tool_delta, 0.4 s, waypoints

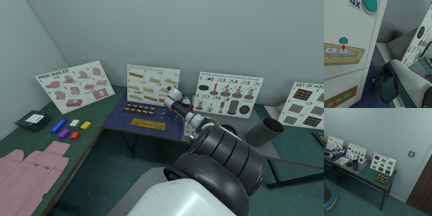R 170 656 612, 0 100 0, 88 0 48, 0, tips 17 40 107, 19 52 108, 6 44 67, -10 41 60, -21 40 55. Base. Head -48 47. Camera 664, 0 74 68, 100 0 0

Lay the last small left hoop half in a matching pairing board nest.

R500500495t500502499i500498499m500500500r500500501l501500500 B500500500
